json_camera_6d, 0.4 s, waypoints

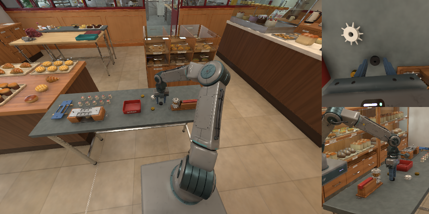R 2 -42 865, 0 68 74, 98 -14 12, 46. Base. Camera 637, 0 -67 -74
{"arm": {"position": [0.002, -0.042, 0.865], "rotation": [-0.179, -0.724, 0.666, 0.984, -0.135, 0.118], "gripper": 0.046}, "base": [0.000, 0.000, 0.000]}

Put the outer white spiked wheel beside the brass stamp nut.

{"arm": {"position": [0.033, -0.089, 0.795], "rotation": [0.060, -0.737, 0.674, 0.998, 0.042, -0.043], "gripper": 0.046}, "base": [0.000, 0.000, 0.000]}
